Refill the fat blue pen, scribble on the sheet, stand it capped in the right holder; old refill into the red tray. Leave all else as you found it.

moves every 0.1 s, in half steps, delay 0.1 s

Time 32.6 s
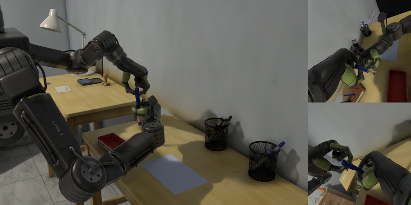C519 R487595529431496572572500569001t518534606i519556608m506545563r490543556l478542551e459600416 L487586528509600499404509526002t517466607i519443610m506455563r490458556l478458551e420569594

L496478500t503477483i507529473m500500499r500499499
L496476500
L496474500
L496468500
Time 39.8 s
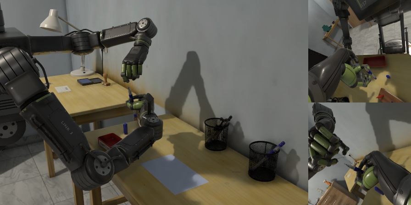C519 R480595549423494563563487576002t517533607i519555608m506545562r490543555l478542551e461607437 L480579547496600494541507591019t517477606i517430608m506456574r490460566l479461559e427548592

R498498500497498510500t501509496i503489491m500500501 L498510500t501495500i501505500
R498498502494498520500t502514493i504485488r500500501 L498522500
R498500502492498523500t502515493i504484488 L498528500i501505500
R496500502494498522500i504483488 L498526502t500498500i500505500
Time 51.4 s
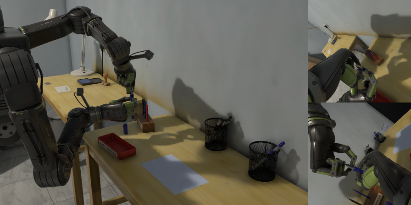C519 R483595548570483570570495429002t517533608i519555608m506545563r490543556l478542551e426621461 L479591549501600502490502400001t517465606i519444608m507455563r490458556l478458551e431523580

L498496500t501497499i501504498
L498494500t500500499i500501500
L498492498t500502500i500498500
R498498500500496500500 L498490498500506500500t500505501i499496500
R500498500502480500500t501507497 L498490500502542500500t500508500i499490499m500501503r500501502l500501501e484480519
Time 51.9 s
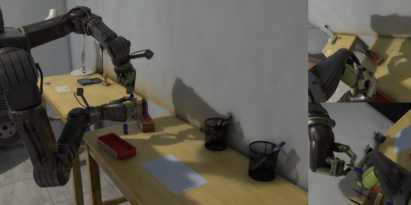C519 R483595548570483570570495429002t517533608i519555608m506545563r490543556l478542551e426621461 L479590549501600502490502401003t517467606i519443609m507455563r490458556l478458551e431523580

R502500498504460502500 L500492500504582498500i499490499m500501507l500501504e466472545
R502498498506450503500 L500494500504602498500t500502500i499494500m500502507r500501506l500501503e452478566
R500498498506448503500 L500494500502606498500t500499500m500501507r500501504l501502504
R500498500504450502500 L500494498502606498500i500501500m500500505l501501504e437494577
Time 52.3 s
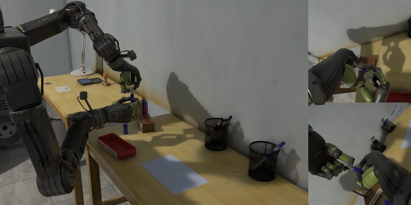C519 R483595549547482586588498452002t518533608i519555608m506545563r490543556l478542551e432621450 L480589549503600503436504423013t517473607i517433608m507457569r490459560l478460555e425519588

R500498500504450502500 L498494498502604498500r500500502l501501504
R502498500504450500500e568464434 L498496498502602498500r500500502l500500503
R502498498502452500500 L500498500500598498500m499500501
R502496500500458498500 L500498500498588500500r500500502e448510543
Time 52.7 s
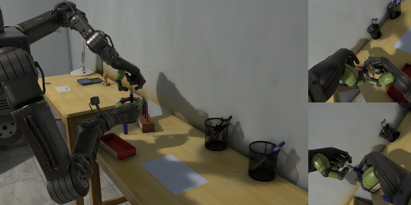C519 R482595549513480597599500487002t518533608i519555608m506545563r490543556l478542551e445615435 L480589548505600502401505490012t517472606i517434608m507457573r490460563l479461559e411519603

R500498500500462498500 L500498500498578500500m500500501r500500502
R500498500500468500500 L502496498498566500500
R500498498500472500500 L502498498498558500500
R502498500500474500500 L500498500498554500500
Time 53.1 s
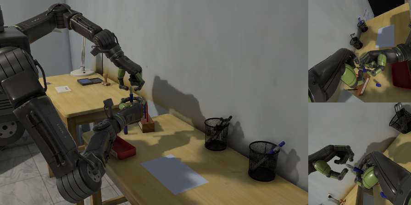C519 R481595550487479597599500513002t518533608i519555608m506545563r490543556l478542551e454608427 L480589548504600498410505543012t517472606i518434608m506457574r490460565l479461559e403521610

R502498500500474500500 L500498500500552498500
R500496500500474498500 L498498500500556498500
R498498502500472498500 L498498498500560500500
R500498502500468500500 L498498498500566500500
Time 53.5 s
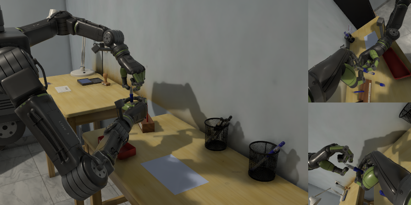C519 R481595550468480593595499532002t518533608i519555608m506545563r490543556l478542551e459604425 L480589548503600495434505575012t517472606i518434608m507457574r490460565l479461559e403529612

R502498502500464500500 L498498496500574500500e538548479
R502496500500458500500t501508497i501491494 L498500496500586500500
R500496500500454502500 L498498496500596498500e567526446
R500496502500450502500 L496498498500602498500
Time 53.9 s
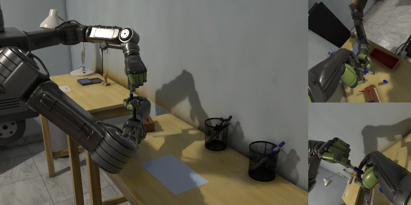C519 R481595550444480580582499557002t518533608i519555608m506545563r490543556l478542551e476587427 L480589547499600494486506599012t517472606i518434608m507457574r490460565l479461559e412540608

R496498502500452500500 L494496497500598500500
R496496502500468500500 L494498497500562500500
R496498500 L496498500500524500500
hold
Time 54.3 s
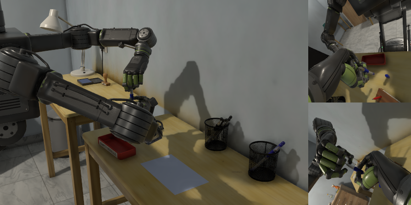C519 R480595549424479562564499577002t518533608i519555608m506545563r490543556l478542551e487573436 L480588547496600494540507591012t517472606i518434608m507457574r490460565l479461559e425543594

L496498502
hold
hold
R498498502 L498500502
L498500504
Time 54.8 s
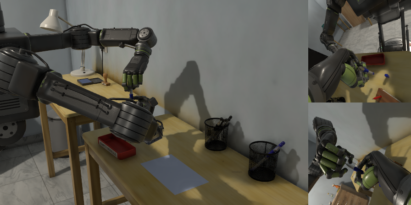C519 R480595549424479562564499577002t518533608i519555608m506545563r490543556l478542551e487573436 L480588547496600494541507591012t517472606i518434608m507457574r490460565l479461559e425543594

hold
R498498502
hold
hold
L496508502494500497500t500495500i500505500
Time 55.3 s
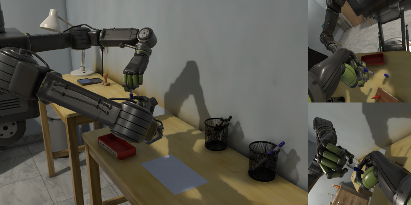C519 R480595550425479562564499577002t518533608i519555608m506545563r490543556l478542551e487573437 L480589547496600494541507591012t517472606i518434608m507457574r490460565l479461559e425543594

L496516504490500495500e491510511
L496512504492500495500e495508508
Li500505500
Lt500499500i500505500
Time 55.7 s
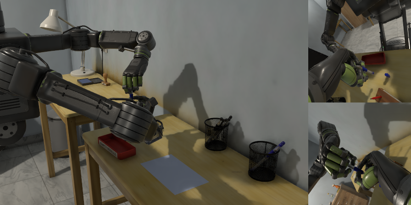C519 R480595550424479562564499577002t518533608i519555608m506545563r490543556l478542551e487573437 L480591548499599489541510591005t517467606i518438608m507457574r490460565l479461559e424545596

Lt500502500i500505500
L496500500t500504500i500505500
R498498500500502498500 L496500500500494500500i500505500
R496498500500520498500 L498500502500458502500i501505500
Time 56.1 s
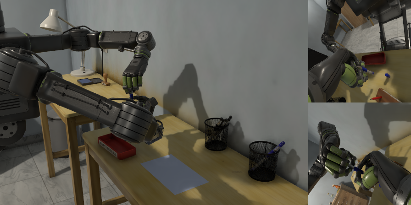C519 R480595550425479562564499577002t518533608i519555608m506545563r490543556l478542551e487573437 L480591547499599489540510591004t517470606i518444608m507457574r490460565l479461559e424545596

R496496498500540498500 L500498502498420504500t500497499i500502498m500500499e438498565
R492496497500548498500 L498496504498400504500t501493498i501503497m500500497r500500498l500500498
R492496497500550496500 L498496504498398504500t501491497i501504496r500500497l501500497
R494500495500546496500e444566477 L498496504498404504500t501494498i501505497m500500497e435464546
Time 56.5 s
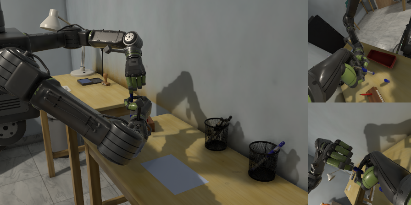C519 R480595550444480580582498557002t518533608i519555608m506545563r490543556l478542551e480583429 L480592548502599490484511598002t517468606i519446608m507457573r490460564l479461558e413544607

R496500496500542498500e393606488 L500496502496414504500t500494497i501508496m500500497r500500497l501499497
R498498498500538498500 L502496502496426504500m500500497r500500497
R499502492500536498500 L498498500498436504500m500500497l500500498
R499498494502530498500e394570520 L496496498498442502500i501507496m500500497r499500497l500500498e493426491
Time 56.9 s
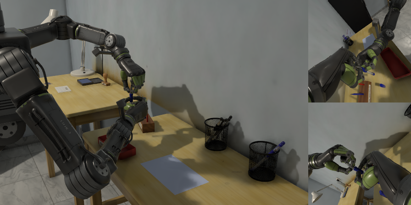C519 R481595550469481593595496531002t519533607i519555609m506545563r490543556l478542551e460604425 L480592549505599490431511572001t518467607i519445608m507457569r491460561l479460555e402535614

R498498498502526498500 L498498500498446502500
R498500498500526498500 L498498500498448504500t500496497i501506496m500500497r500499497l500499498
R498500498500528498500 L498500500500446504500t500498498i501504497m500500497r500499498l500499498
R498498498500532498500 L498498500500438504500i501504498m500499498
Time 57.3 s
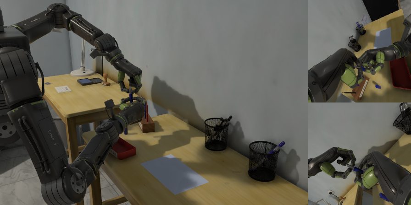C519 R481595550487481597599495512002t518533608i519555608m506545563r490543556l478542551e444614428 L480592549507599492409509539001t517466606i519445608m507456566r490460558l479460553e401521611

R496498498500536498500 L498496500500428504500i501506497r499498500
R496498498500542496500 L498496500498414504500t500497498i501507496m500499499r500498500l500499500
R496500498502546496500 L496496500498402504500i501508496r500498499e559494453
R496500500502548498500 L496496500499398506500t500496498l500499499
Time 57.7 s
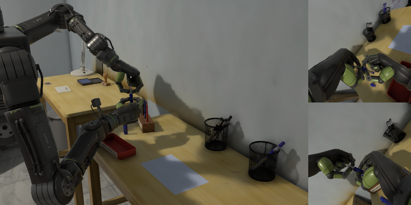C519 R482595549515480597598493484002t518533608i519555608m506545563r490543556l478542551e435618434 L480592549507600495401507484001t517466606i519444608m507455564r490458557l478459552e407521608

R496498500502550498500 L496496500499396506500t500495497i502509495m500500499e573490426
R496498500500550496500 L496496498499394506500
R496500500500550496500 L496498498499394508500i502508495e566504420
R496500500502550498500e465498575 L496498498499396508500
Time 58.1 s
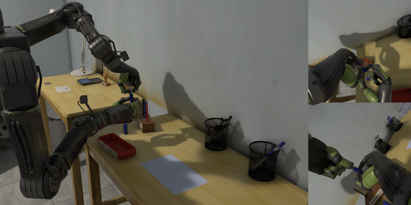C519 R482596549548479585586491450002t519533608i519555608m506545563r490543556l478542551e421622448 L480591550506600500440503420001t517466607i519445609m507455563r490457556l478458551e421520593

R494498499502546498500e490494569 L496496498499404506500
R496496500500528498500 L496496498500440504500
R498498500500510498500 L496496498500478502500
Lt500496498i500507496
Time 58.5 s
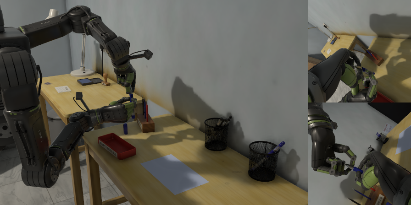C519 R482596549568478570569490429002t519533608i519555608m506545563r490543556l478542551e417622462 L479591550502600501491502400001t517466606i520445608m507455563r490457556l478458551e431523581

Lt500498498i500505497
Lt500499499i500504498m500500501r500500501l501501501
Lt500498498i501505497m500500502
Rt499508496 Lt500497498i501506496m500500501
L498496498r500500499
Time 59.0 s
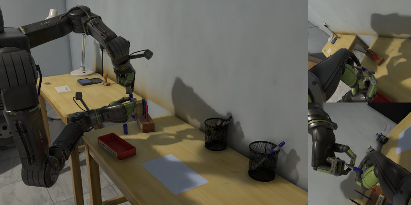C519 R482596549568477570569490429002t519533608i519555608m506545563r490543556l478542551e417622462 L479591549502600502491502400001t517466607i519445609m507455564r490457557l479459551e431523580

Lm500500499l500499499
hold
hold
Lt500498499i501503498
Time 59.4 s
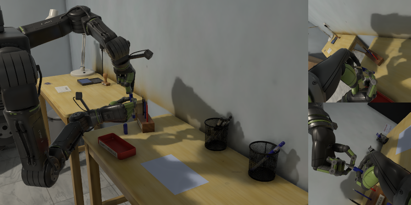C519 R482595549568477570569490429002t518533607i519555608m506545563r490543556l478542551e417622462 L479591549502600502491502400001t517466607i519445608m507455563r490457556l478458551e431523580

L498494500t500500499i500501500l500501501
L498490500t500502500i500498500
R500498498500498500500 L498488498500506498500t500504500i499496500
R500498498502480502500e538502463 L500490498502542498500t500509501i499488499m500501503r500501502l500500501
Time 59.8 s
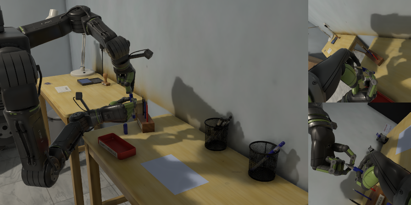C519 R482596549568477570569490429002t518533607i519555609m506545563r490543556l478542551e417622462 L479590549502600502491502400002t518467607i519444609m507455563r490457556l478459551e431522580

R502498498504460502500e562502433 L500494498504582498500t500506500i499490499m500500506r500503503l501501504
R504498498506452503500 L500496500504600498500t500502499i499494499m500500506r500502506l501501503
R502496498506450505500 L500494498504604498500m500500506r500501504l501501506e446486567
R500496498506450505500 L502494498504604498500m499501505r500500503l500501504
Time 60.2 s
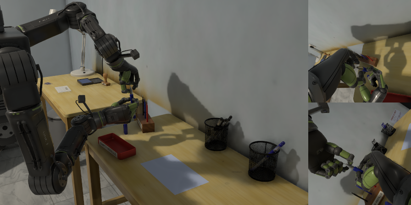C519 R483596549551477583584493447002t518533607i519555609m506545563r490543556l478542551e427622451 L480589549503600502445504417015t517474607i517434608m507456568r490460559l478460554e425519589

R502498498506450503500e550482432 L502494498504604498500t500499500m499501504r500500502l500501504e435500570
R504498498504452500500 L500496498502602498500r500500502
R502498498500452500500 L500496498500598498500r500500502
R500496500500456500500 L498500500500588500500r500500502e450510542
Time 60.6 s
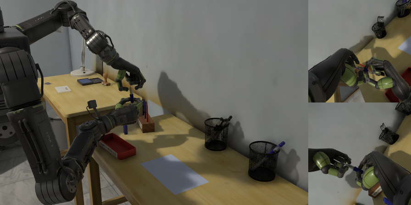C519 R482596549518474595598496480002t518533607i519555609m506545563r490543556l478542551e437618437 L480588549505600502402505479012t518473606i517434608m506457573r490460563l478461559e411519603

R500498500500462500500 L500500500500576500500m500499501r500500502
R502498500500468500500 L500496498498566500500
R502498500500472500500 L500498498498558500500
R500498500500476500500 L502498498498554498500
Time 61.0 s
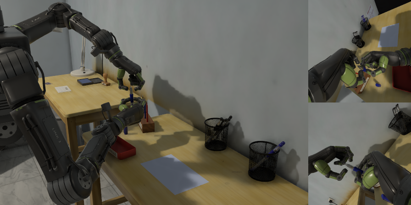C519 R482595549490474596600497509002t518533607i519555609m506545563r490543556l478542551e449612429 L480589548505600498407505536012t518472606i517434608m506457574r490460565l478461559e403520610

R500498500500476500500 L502498500500552498500
R500498500500474498500 L500496500500554498500
R500498500500470498500 L498498498500560500500
R500496500500466500500 L496500498500570500500
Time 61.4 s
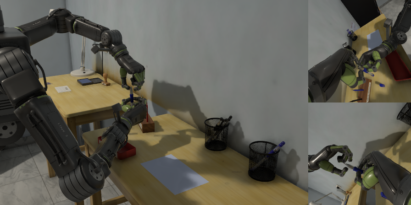C519 R481595550472475593596496528002t518533607i519555609m506545563r490543556l478542551e458605426 L481588548504600496428506569012t518472606i517434608m506456574r490460566l478461559e403528612

R502496502500462502500 L498500496500578500500e540554480
R502496502502458502500 L498498496500590498500
R500496502502452500500 L496498496500598498500e571526444
R500498502500450500500 L496498498500602500500
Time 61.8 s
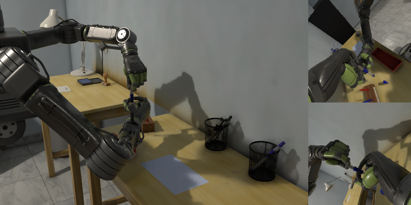C519 R481595550449474582585496552002t518533607i519555609m506545563r490543556l478542551e475590428 L481588547501600494477506597012t518472606i517434608m506456574r490460566l478461559e411540608

R498496502500452500500 L496496498502598498500
R498496500498468500500 L494498497502562498500
L496498500502524500500
hold
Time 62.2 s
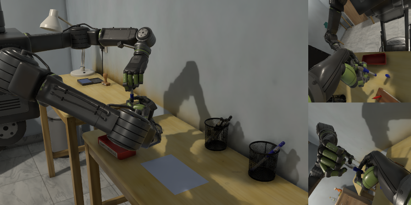C519 R481595549426474562565496576002t518533607i519555609m506545563r490543556l478542551e485577437 L480588547497600494539507592012t518472606i517434608m506456574r490460566l478461559e425543595

hold
hold
hold
L498500502
hold
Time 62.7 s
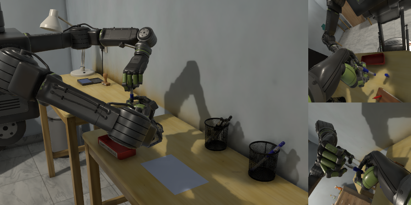C519 R481595549425475562564496577002t518533607i519555609m506545563r490543556l478542551e486577437 L480588547497600494541506591012t518472606i517434608m506456574r490460566l478461559e425543594

hold
hold
L498508498508500501500t500495500i501505500
L501516494516500503500
L499512494512500503500
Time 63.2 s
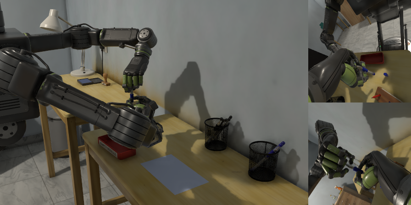C519 R480595549425475562564496576002t518533607i519555609m506545563r490543556l478542551e486577437 L480590547496600498541503591009t518470606i518436608m506456574r490460566l478461559e426542593

Li500505500
Lt500499500i500505500
L498498502t500503500i500505500
Lt500504500i501505500
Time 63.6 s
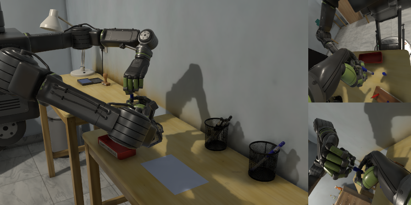C519 R480595549425475562564496576002t518533607i519555609m506545563r490543556l478542551e486577437 L480591547495600502541500591004t518467606i518441608m506456574r490460566l478461559e427542592

R498498500500504500500 L498498500500494500500i501505500
R496498500500520502500 L498498500500458496500t500499499i500501499e473490536
R496498498500538504500 L498498502503420494500t500495499i500502498m500500498r500500499l500500499
R494498497500548504500 L495496506503404492500t501492498i501504497m500500497r500500497l501500497
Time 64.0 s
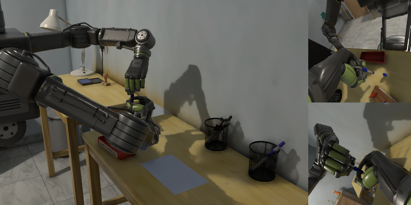C519 R481595549432474569572497570002t518533607i519555609m506545563r490543556l478542551e484579435 L481591547496600502521499598004t518470606i519445608m506456574r490460566l478461559e424541595

R494498497500548502500e431576462 L496496504501402492500t501493498i501505497e430472564
R494500497498544502500 L498496502499406492500t501493497i501506497m500500497r500500497
R496500498498540504500 L500496502499414492500i501507497m500500497r500500497l501499497
R498502496498536504500 L498498500501426494500m500500497e467440513
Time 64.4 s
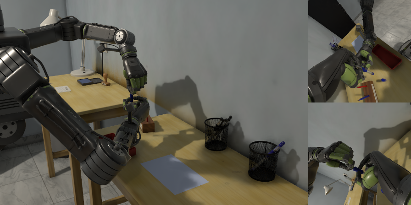C519 R481595550459473587591500542002t518533607i519555609m506545563r490543556l478542551e470594426 L481591547500600502453498589001t518466606i519444608m506456571r491460562l479461556e411535608

R498498496500534502500e411570508 L498496500501434494500m500500497r500500497
R498498498500530500500 L498496500500440496500i501508496m500500497r499500497l500500498
R498498498500528500500 L498496500500444496500
R498500498500528502500 L498498500500444496500m500500497r500499498l500500498
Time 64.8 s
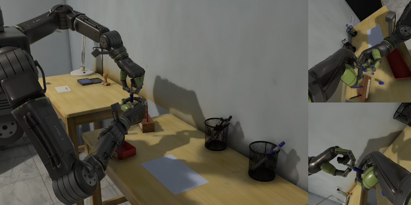C519 R481595549481473594598501521002t518533607i519555609m506545563r490543556l478542551e452609427 L481591548502600504418500557000t518466606i519444608m506456567r490460559l479460553e406522609

R498500500500530502500 L496498500500442496500
R498498500498532502500 L496498502502434496500i502508495m500500497r500499499l500499499
R496498498498536502500 L498498500503424494500
R496498498498542504500 L498496500503412492500m500499498r499499499l500499499
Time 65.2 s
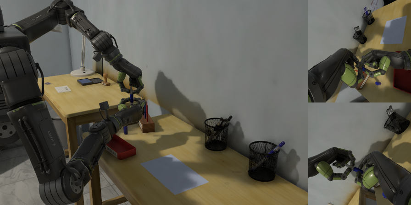C519 R482596549503474596600503498002t517533607i519555609m506545563r490543556l478542551e441615431 L481591548503600507401502515000t518466606i519444608m506456564r490459557l479460552e408516605

R496500498500546504500 L496496500503402492500
R496498500500548504500 L496496500503398492500e565494428
R494498499500550504500 L496498498503398494500t500495498r500499499l500499500
R494498501498550502500 L496496498503398494500e562506415
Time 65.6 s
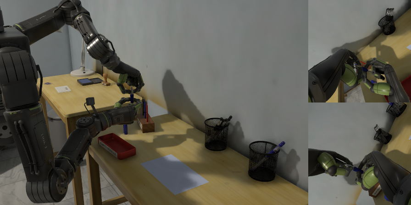C519 R483596549536475590593506464002t518533607i519555609m506545563r490543556l478542551e428621442 L480591549503599511415509448001t518466606i520444608m506455562r490458557l478459551e419516594

R494498501498548502500 L494496497503398494500
R494498501500548504500e479496574 L496496498503398492500
R494500499500544504500e504492569 L496498498503406494500e543560450
R498498500500528502500 L496498498502440496500
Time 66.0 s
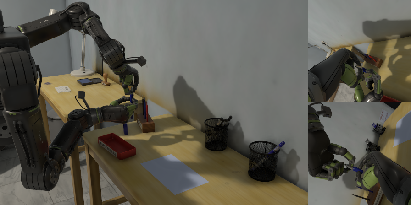C519 R483596548566477572574507434002t518533607i519555609m506545563r490543556l478542551e418622459 L480590549500599514474513404001t518466606i520445608m506455562r490458556l478458551e431519578

hold
hold
Le502508502
hold
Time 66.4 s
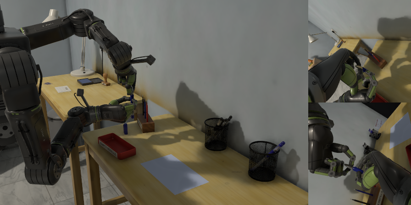C519 R483596548572478566569508428002t518533607i519555609m506545563r490543556l478542551e418621464 L480590549499599515491514401001t518466606i520445608m506455562r490458556l478458551e434525574

hold
L498496500
L498492500i500506496e499510506
L500488498t500496498e502516504
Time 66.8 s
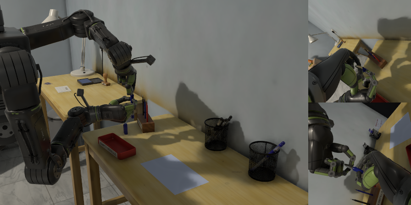C519 R483596548572478566569508428002t518533607i519555609m506545563r490543556l478542551e418621464 L480590549499599515491514401001t518466606i520445608m506455562r490458556l478458551e434526575

L500488498e502512502
L502484498i501505497
L502482500
L500478500
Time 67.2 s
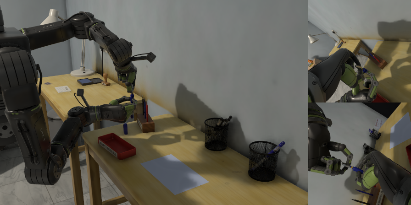C519 R483596548572478566569508428002t518533607i519555609m506545563r490543556l478542551e419621464 L480588548499599514491514401001t518466606i519445608m506455562r490458556l478458551e434528575

L498472498t501497498e496478496
L500466498e495470493
L502462496e495468491
L504458496e495470491
